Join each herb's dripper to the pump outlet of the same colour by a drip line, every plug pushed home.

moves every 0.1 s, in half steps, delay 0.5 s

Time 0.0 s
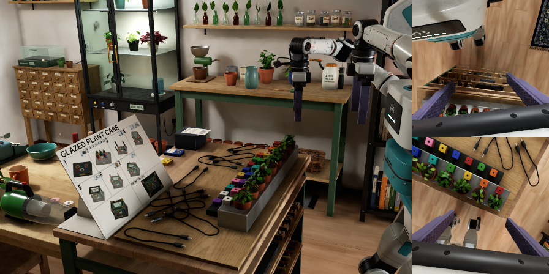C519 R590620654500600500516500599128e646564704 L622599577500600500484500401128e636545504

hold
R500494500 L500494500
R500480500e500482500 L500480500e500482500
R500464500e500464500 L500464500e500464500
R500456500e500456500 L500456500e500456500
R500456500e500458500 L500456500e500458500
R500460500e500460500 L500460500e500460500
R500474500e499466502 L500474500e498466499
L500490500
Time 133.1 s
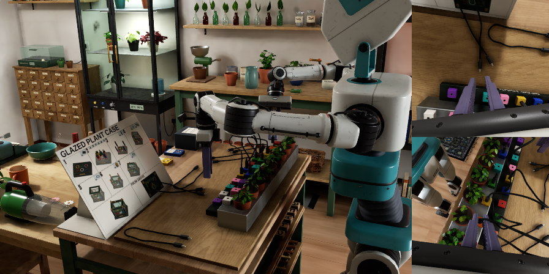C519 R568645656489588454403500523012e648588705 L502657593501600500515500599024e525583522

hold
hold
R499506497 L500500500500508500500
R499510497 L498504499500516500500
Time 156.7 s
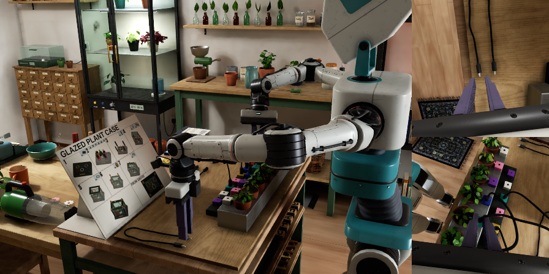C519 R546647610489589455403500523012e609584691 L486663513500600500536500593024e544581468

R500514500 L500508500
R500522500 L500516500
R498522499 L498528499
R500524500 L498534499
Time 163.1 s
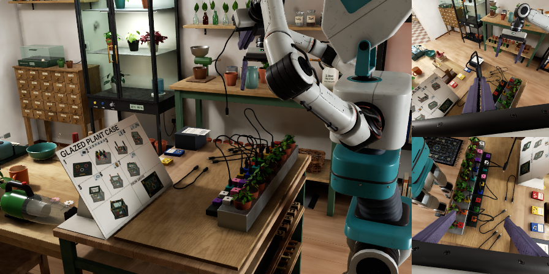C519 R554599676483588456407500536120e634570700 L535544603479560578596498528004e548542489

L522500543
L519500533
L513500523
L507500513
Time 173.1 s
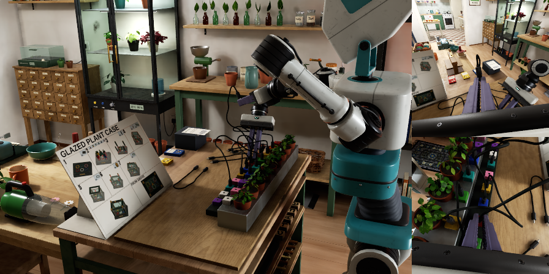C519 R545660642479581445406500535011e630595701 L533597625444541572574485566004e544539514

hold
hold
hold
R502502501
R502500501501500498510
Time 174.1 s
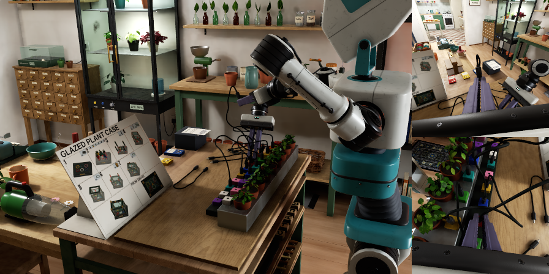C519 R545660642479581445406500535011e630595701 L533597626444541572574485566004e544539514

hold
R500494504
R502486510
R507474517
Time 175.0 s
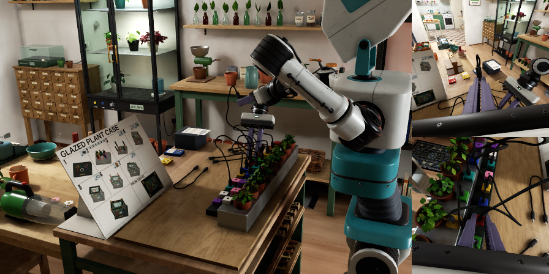C519 R546657644479581445407500535020e632593702 L533597626444541572574485566004e544538514

R496412512503508472500 L497526519504494500500
R484414501504512466500 L496536525506492501500
R471418491507514465500 L496548534507490499500e485530576
R460422486507512465500 L496556541509488500500e487536588
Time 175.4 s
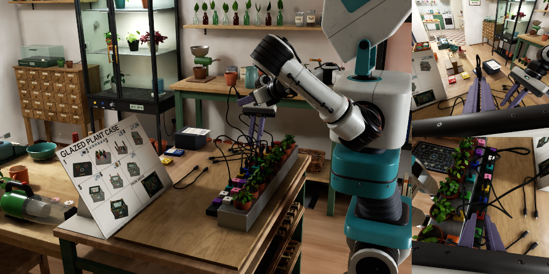C519 R548644651480582446407502537020e635587703 L533597626444541572573485566004e544539515

R455432478508510468500 L498550538509488500500e491538581
R456444472507510474500 L498542529507490499500e494534562
R465462472506508485500 L499528520504494500500
R475480475504504493500 L502516513503498499500
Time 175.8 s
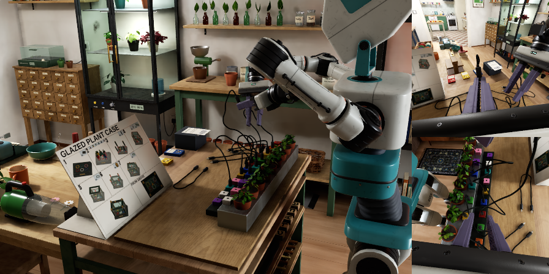C519 R546624653495586449413521544032e621576696 L532604630440539570570483570004e540544527

R484494483 L502508505
R490500488 L501504503500500500500
R496502495 L500500500
R498502499
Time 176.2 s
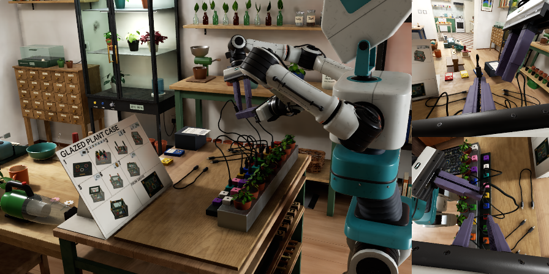C519 R537610648510588454423537552032e602567681 L532615638434535567564478574004e539551542

hold
hold
R497500496
R493500492
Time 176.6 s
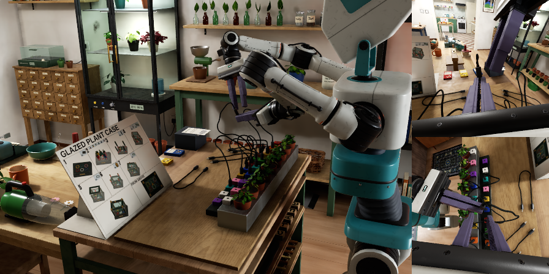C519 R534608645512588455424537553032e599567678 L532616639434534567563478574004e539552543

R488502485
R484504478497500501500
R484504475
R484502478
R490502485
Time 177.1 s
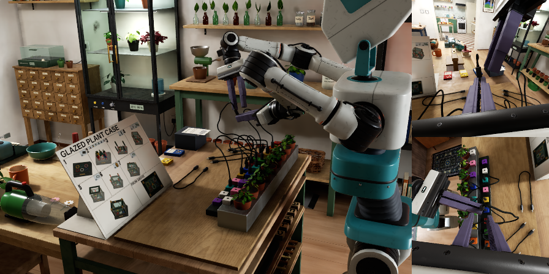C519 R533608644511588454424537553032e598567677 L532616639434534567563478574004e539552543

R494502490
hold
hold
R500500500500500500468
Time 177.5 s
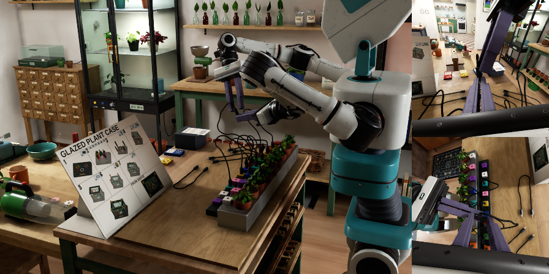C519 R530609639511588453424538553032e595568673 L532616639434534567563478574004e539552543

hold
hold
hold
hold
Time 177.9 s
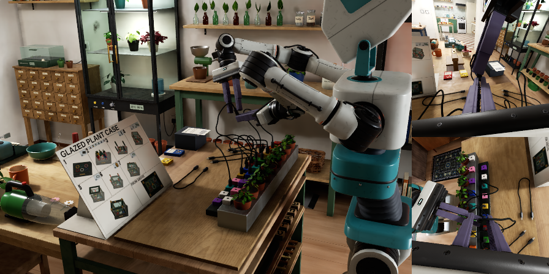C519 R529609638511588453424538553032e594568672 L532616639434534567563478574004e539552543

hold
hold
hold
L500500500500500500520
hold
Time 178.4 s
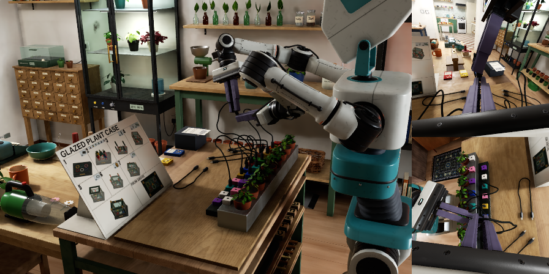C519 R529609638511588453424538553012e594568672 L532616639434534567563478574004e539552543

hold
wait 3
R500498500 L501500498
R498496499 L505498496
R497494501 L509494491
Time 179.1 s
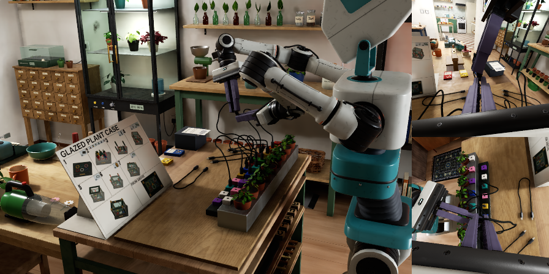C519 R529609638511588453424538553012e594568672 L532616639434534567563478574024e539552543

R498490504 L512492486
R508490511 L512490477501498498500
R525494522500498504500e529490531 L512488465501498494500e499484472
R543500539500494509500e554494560 L500486453503498486540e492486439
R564506554498490512500e574504578 L488486442507498474540e483494400
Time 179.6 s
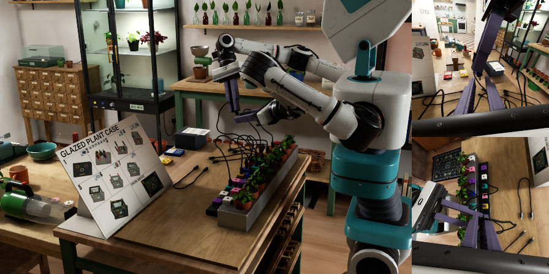C519 R529609638511588453424538553012e594568672 L533616638434534567563478574024e539552543

R574512562499486515500 L475488432510496460540e482504366
R579514564498484517500 L465490425510492447540e491516341
R579516564500484518500 L463492420510488438540e507524336
R576524565500484518500 L462490419510486435540e524530348
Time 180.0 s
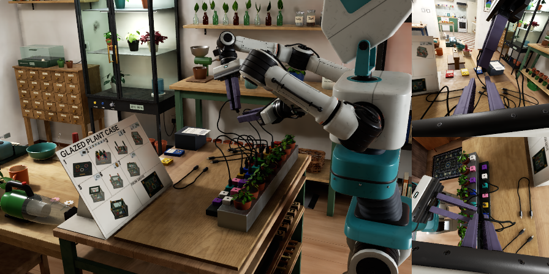C519 R532607641510588454422536552012e600566679 L535613632435536566562475574024e538549535

R571534567500484518500 L461488420507484436525e533530373
R568542568501484516500 L462488421505480435500
R563550565502484517500 L462488421501478435500
R558556558502484517500 L463488420496476435500
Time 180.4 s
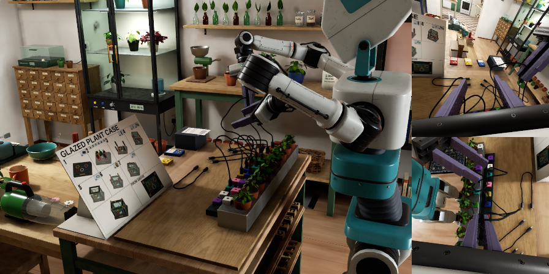C519 R549610655503589454414525543012e622570696 L529611616447552567545451575084e537552502

R545564547501486514500 L466490419492474435500
R532574530501490512500 L466490419488472437500
R519578510503494508500 L465490416485470438500
R508572493 L464488413480468440500e493488517
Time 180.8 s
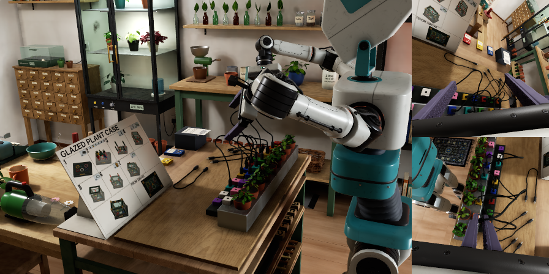C519 R565618670495589454406512533012e643578704 L520608598468570564505434575120e543560478

R504556480501498503500 L464486413476468442500e490480528
R504538475 L465486416475470448500e484482535
R503520477 L468488424476474456500e483486536
R502508483 L471490435479480466500e483486536
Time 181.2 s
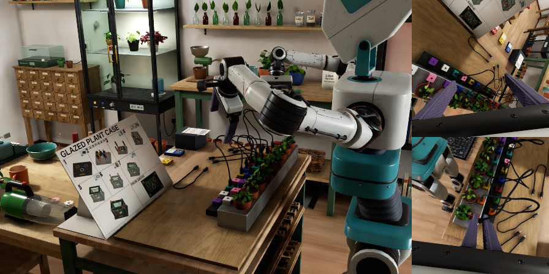C519 R574633678490588454403501524012e655585705 L511605580494583556459447574120e544564474

R500504491 L478494452484486478500
L486496470490492488500
L493500483494498494500
R500498500
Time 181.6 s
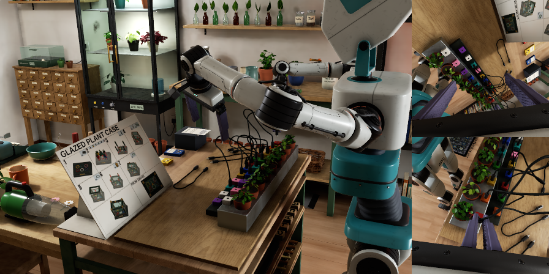C519 R575644674489588455403499522012e657588705 L503601561519588544427482566120e541560481

L498500499
hold
L500500500
R498502499
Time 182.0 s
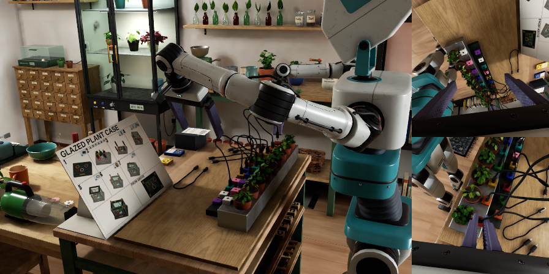C519 R575645672489588455403500522012e657588705 L499599552528588539420499560120e539559485

R499506497
R499510497
R500514500
R500516500
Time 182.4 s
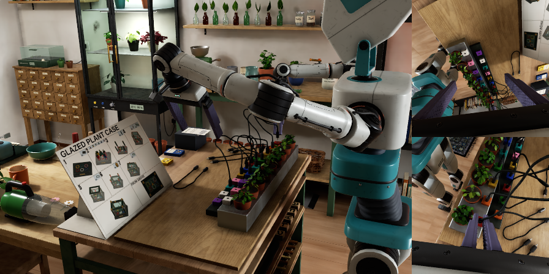C519 R575645672489588454403500522012e657588705 L499599552529588538420500560120e539559485

R500518500
R500520500
R500522500
R500524500
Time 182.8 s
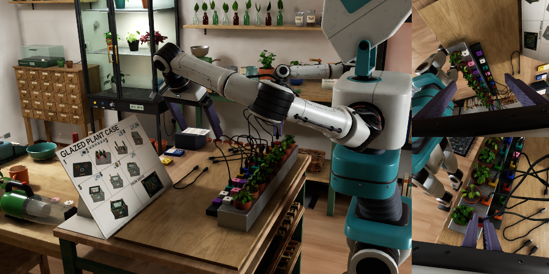C519 R575647672489588455403500522012e657588705 L499599552529588538420500560120e539559485

R499522497
R499522497
hold
R500518500e497496501 Le500502500
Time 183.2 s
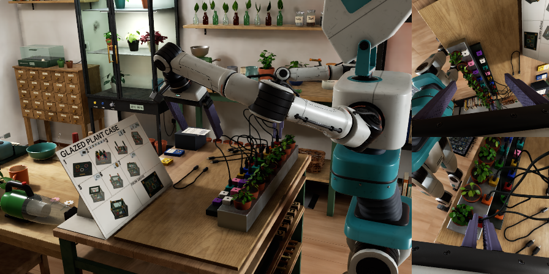C519 R575650672489588454403499522012e657589705 L499599551529588538420500560120e539559485

R500510500
R500506500
hold
hold
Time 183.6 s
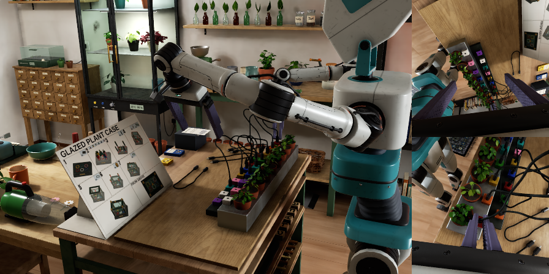C519 R575650672489588454403499522012e657589705 L499599551529588538420500560120e539559485

hold
hold
R500502500
R500498500501500498510
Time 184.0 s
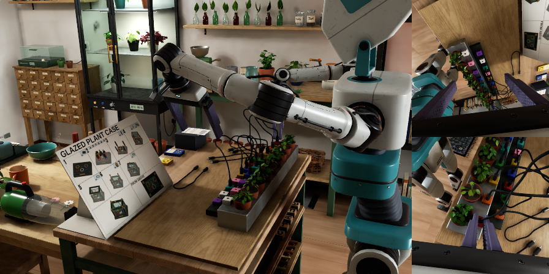C519 R575650672489588454403499522012e657588705 L499599552529588538420500560120e539560485

R500498500501500498505
hold
hold
hold
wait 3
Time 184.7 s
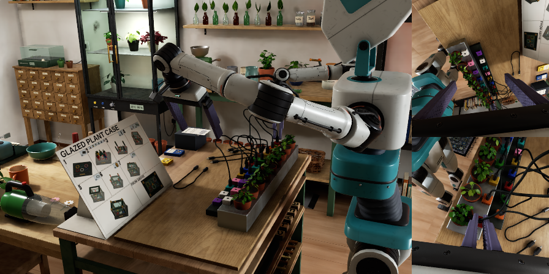C519 R575650672490588454403500522012e657588705 L499599552529588538420500560120e539559485

R500500500
R501494503
R503484508
R504468518
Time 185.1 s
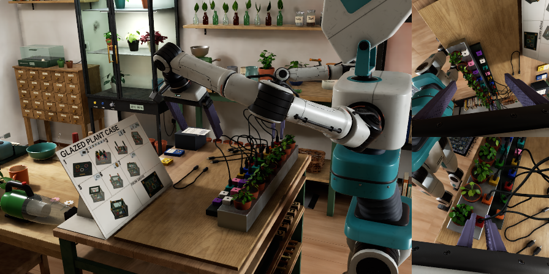C519 R575650672490588455403500522017e657588705 L499599552529588538420500560120e539559485

R505452525
R505434534
R502426539500502500506
R482434538504506497500
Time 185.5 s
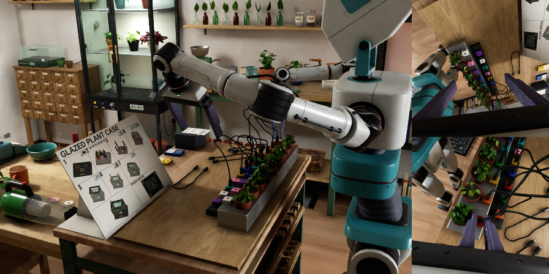C519 R575649672490588455403500522017e657588705 L499599552529588538420500560120e539559485

R457448534506510492500e447472497
R428468530513518489500e418466493
R405484526518526487500e402466484
R390496523521532486500
